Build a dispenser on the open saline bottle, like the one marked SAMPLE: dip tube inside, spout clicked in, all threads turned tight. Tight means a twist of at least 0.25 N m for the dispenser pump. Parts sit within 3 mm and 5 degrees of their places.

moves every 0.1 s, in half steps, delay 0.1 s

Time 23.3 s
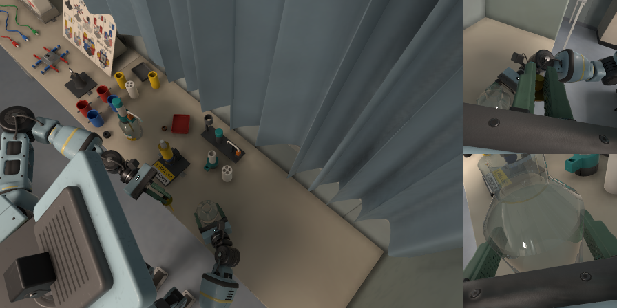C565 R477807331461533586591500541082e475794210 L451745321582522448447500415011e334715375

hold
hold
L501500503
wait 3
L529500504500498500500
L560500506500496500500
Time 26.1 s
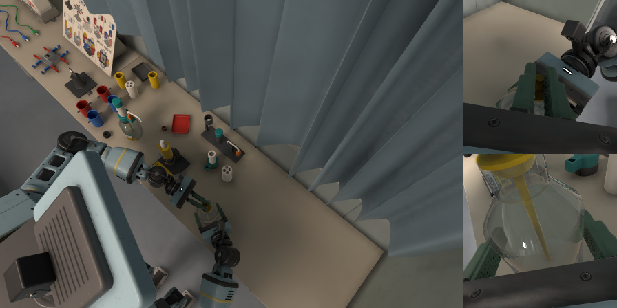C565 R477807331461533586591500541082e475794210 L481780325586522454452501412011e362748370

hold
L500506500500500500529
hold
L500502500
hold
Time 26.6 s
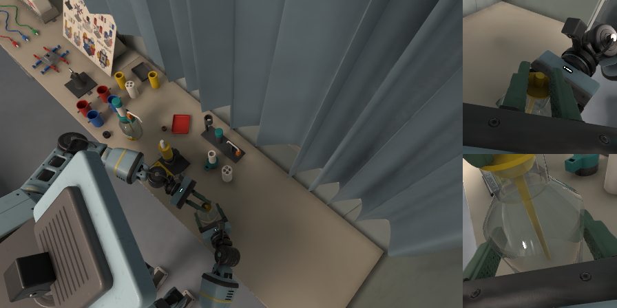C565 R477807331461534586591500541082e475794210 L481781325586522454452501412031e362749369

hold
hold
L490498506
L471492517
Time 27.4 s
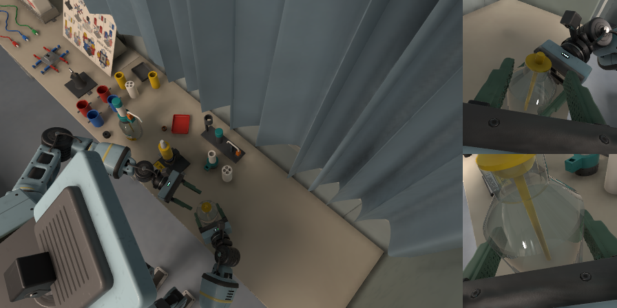C565 R477807331461534586591500541082e475794210 L468779332587526458457499410058e350744372

L466544548502450530500e504424522
L485554555500442531500e533446515
L499558563500440531500e552472509
L509550570500438527500e561490504
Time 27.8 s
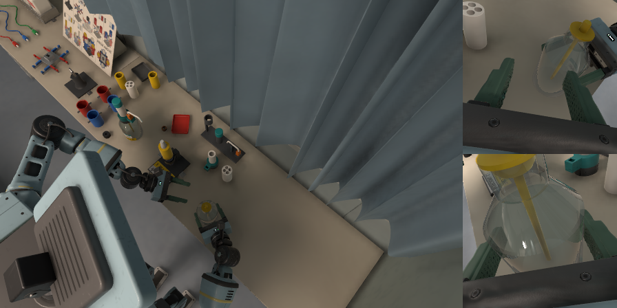C565 R477807331461534586591500541082e475794210 L461789343589545492495494400058e348730375

L516544574500436522500e566504498
L523530577501432516500e573512493
L532510577503432513500
L539494574503432508500
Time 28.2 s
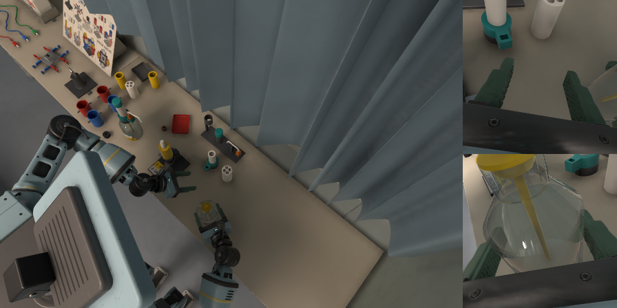C565 R477807331461533586591500541082e475794210 L465797359575558533543496410058e361730376

L542474567504434505500
L546456555504436502500
L543452540504450502500
L532468525502468501500
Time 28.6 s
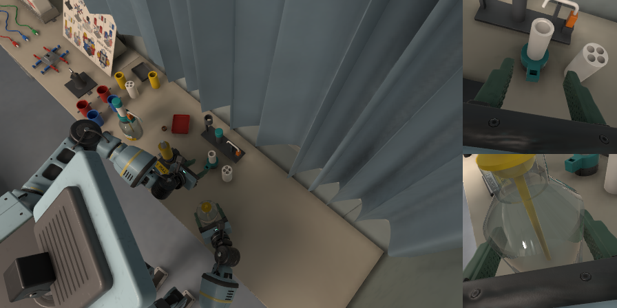C565 R477807331461534586591500541082e474794210 L473790372550559564579500439058e379731372

L519486516500482500500
hold
L504498502
hold
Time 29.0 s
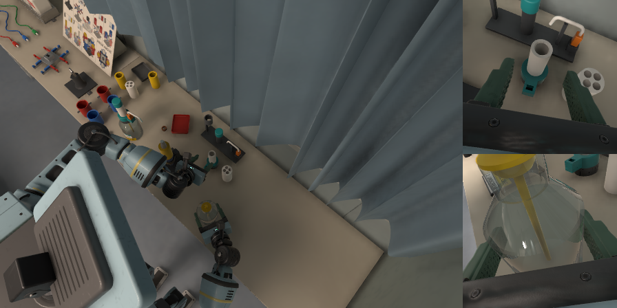C565 R477807331461533586591500541082e474794210 L476787375542559569586500449058e387730369

hold
L508518511
L515536523
L521544533501500498500
L526540538
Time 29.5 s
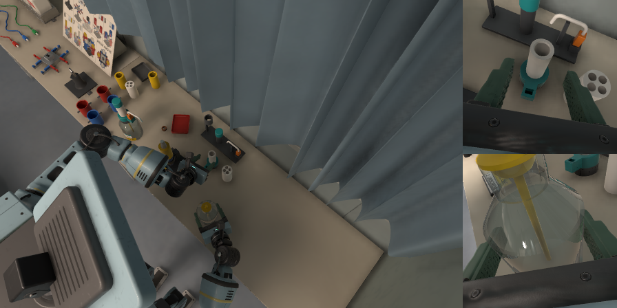C565 R477807331461534586591500541082e474794210 L478792379542559570586500448058e388732369

L526540538
L526536541
L523536539
L521530533
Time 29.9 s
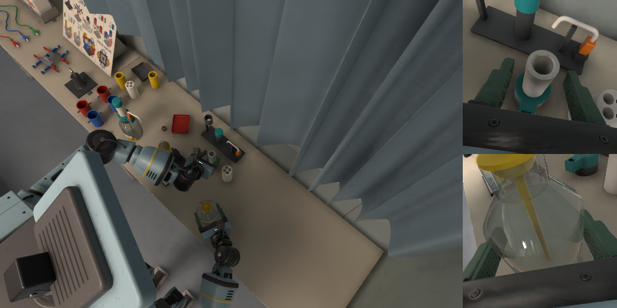C565 R477807331461534586591500541082e475794210 L484801387542558570586500449058e391737366

L511518522
hold
hold
L500500500500500500460
L502500501500500500460
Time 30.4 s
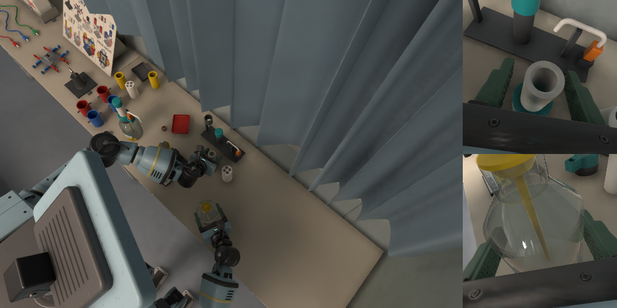C565 R477807331461534586591500541082e475794210 L486804391542558570586500448058e393739364

L502500501500500500460
L500500500500500500460
L500500500500500500469
hold
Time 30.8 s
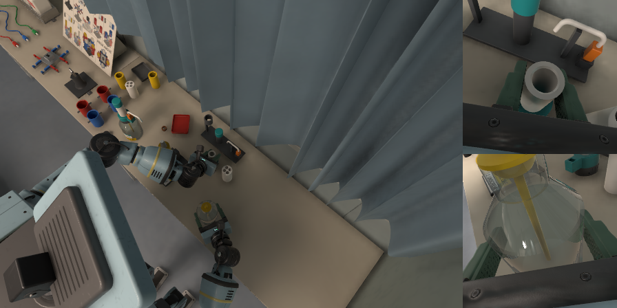C565 R477807331461534586591500541082e475794210 L486804391542558570586500448031e393739364

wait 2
L500476500
L500450500e495466513
L499424502e492450520
L498414499500502500500e485446521
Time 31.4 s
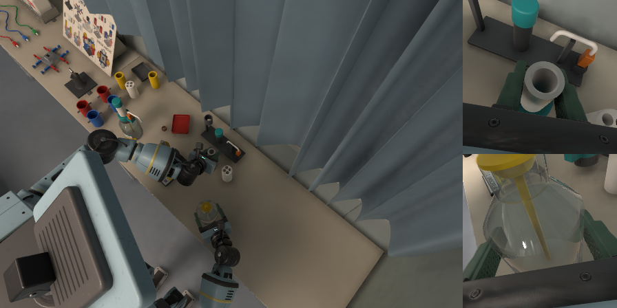C565 R477807331461534586591500541082e475794210 L486796391542558570586500448031e393736365

L493424492500510500500
L489440481500520500500
L487446455499534502500
L486436430500546500500
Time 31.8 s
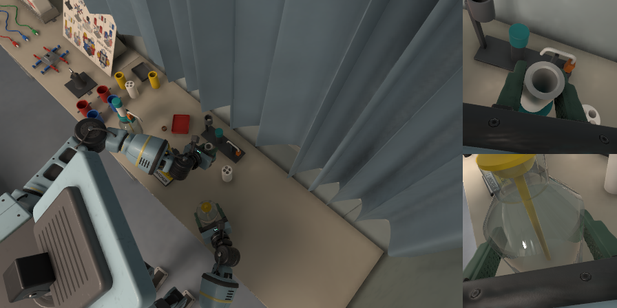C565 R477807331461534586591500541082e474794210 L484781388549558565580500440031e387726370

L477430414500550500500
L463428409500552500500
L449432411498550499500
L439444417498546499500
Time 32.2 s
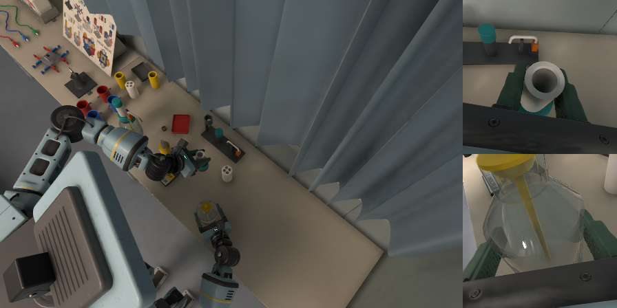C565 R477807331461534586591500541082e474794210 L478766369570558543552500415031e373715376

L442462434500534500500
L455478452500520500500
L477490475499510502500
hold
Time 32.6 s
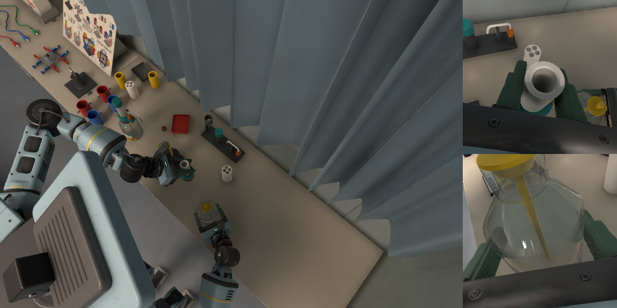C565 R477807331461534586591500541082e475794210 L467759357577558527533500406031e358709377

hold
hold
L515500479
L530500455500502500500
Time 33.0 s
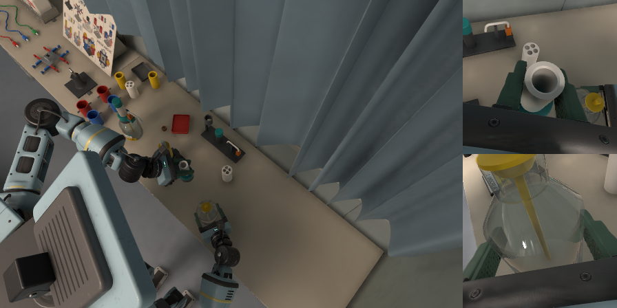C565 R477807331461534586591500541082e474794210 L467758356577558526532500405031e357708377

L538500443e564500493
L538502443498502499500e568500490
L537500440
L537502440500502500500
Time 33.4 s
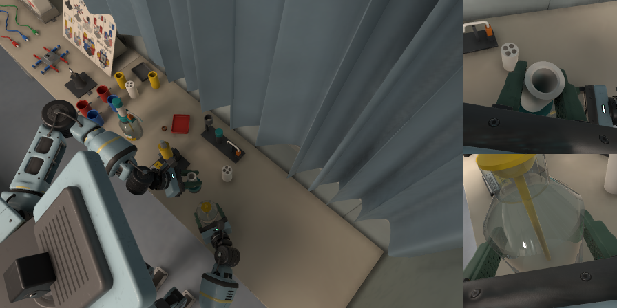C565 R477807331461534586591500541082e474794210 L475759343577558524530499405031e370709376

L539500441
L537504445500502500500
L529512456
L519520472
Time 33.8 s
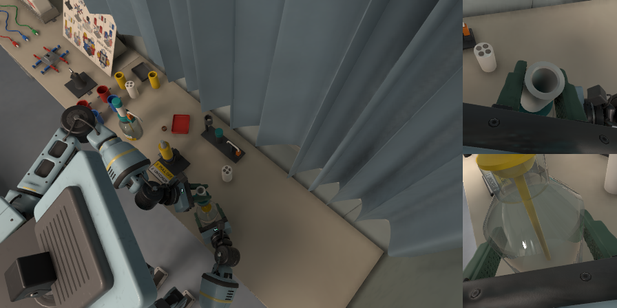C565 R477807331461534586591500541082e475795210 L483759331578558523529500404031e385710372

L508522488
L502520496500502500500
L500520500
L499522502
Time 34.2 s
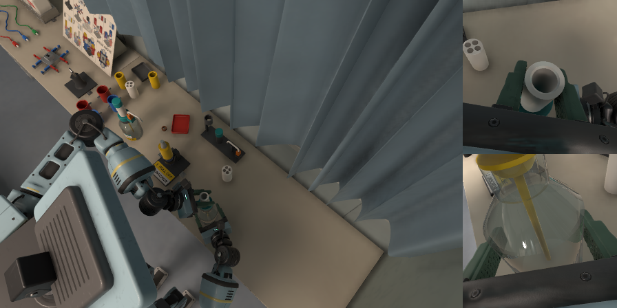C565 R477807331461534586591500541082e475795210 L485764328578558523528500404031e390713370

L500520500
L500520500
L500520500
L499518502
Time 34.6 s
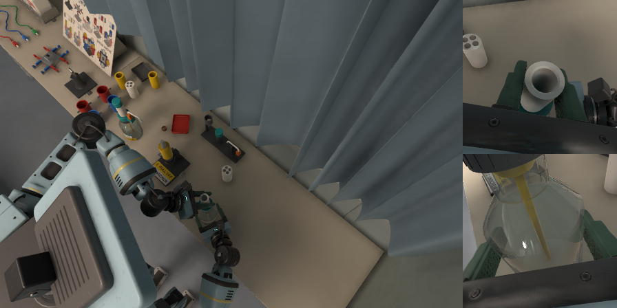C565 R477807331461534586591500541082e475795210 L485768328578558523528499404031e390717370

L499512502
hold
L500508504
L500508504
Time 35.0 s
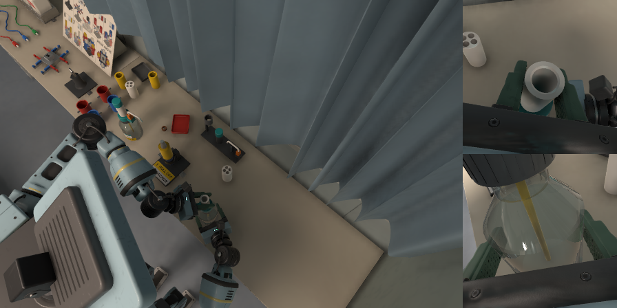C565 R477807331461533586591500541082e475795211 L485769328578558523528499404031e390718370

L500508504500498500527
hold
hold
hold
